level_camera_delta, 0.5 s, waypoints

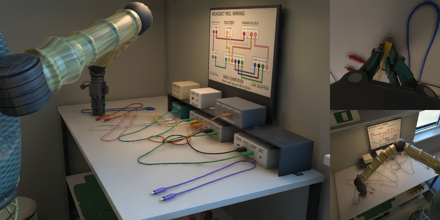R -324 445 1642, -1 100 0, 28 0 96, 14. Camera 464, 0 26 97, 100 1 0

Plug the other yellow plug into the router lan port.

R499482500500501500486
